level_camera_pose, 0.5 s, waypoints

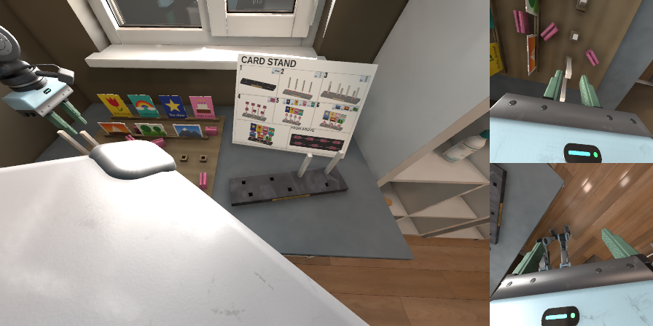R 362 194 -49, 0 100 1, 78 1 -62, 110. L -491 319 366, 1 100 0, -3 0 -100, 34. Base. Head 38 54. Camera 481, 0 81 59, 100 0 0
R590549238500600501578501438110 L377580342501600500497500400034 B500500500 E500500

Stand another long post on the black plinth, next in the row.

R591549238 L376581342501600500496500400034
